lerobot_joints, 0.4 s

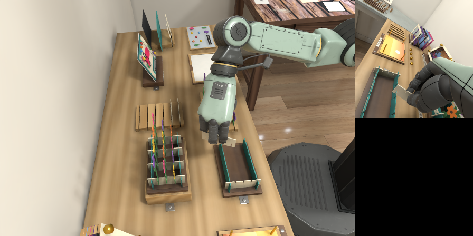R joints -19 16 93 35 -88 -59, 535 292 120, 1 5 -100, 13 99 5, 0, tips 19 49 148, 30 64 149, 9 64 149, -14 51 68. Torso joints 740. Base. Camera 532 702 658, 18 -63 -75, -98 -21 -6
{"j1.pos": -18.9, "j2.pos": 15.6, "j3.pos": 92.6, "j4.pos": 35.0, "j5.pos": -88.1, "j6.pos": -58.5, "grip.pos": 0, "thumb_x.pos": 19.4, "thumb_y.pos": 48.6, "thumb_z.pos": 148.0, "index_x.pos": 30.0, "index_y.pos": 64.3, "index_z.pos": 149.3, "middle_x.pos": 8.6, "middle_y.pos": 64.2, "middle_z.pos": 149.0, "ring_x.pos": -13.5, "ring_y.pos": 50.8, "ring_z.pos": 67.8, "t1.pos": 739.7, "forward.pos": 0.0, "left.pos": 0.0, "turn_left.pos": 0.0}

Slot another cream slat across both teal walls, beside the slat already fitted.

{"j1.pos": -24.0, "j2.pos": 15.6, "j3.pos": 90.4, "j4.pos": 38.5, "j5.pos": -92.9, "j6.pos": -68.6, "grip.pos": 0, "thumb_x.pos": 21.5, "thumb_y.pos": 67.4, "thumb_z.pos": 140.8, "index_x.pos": 28.3, "index_y.pos": 55.5, "index_z.pos": 145.8, "middle_x.pos": 7.5, "middle_y.pos": 55.3, "middle_z.pos": 144.4, "ring_x.pos": -13.5, "ring_y.pos": 50.4, "ring_z.pos": 68.5, "t1.pos": 739.7, "forward.pos": -0.1, "left.pos": 0.0, "turn_left.pos": 0.0}
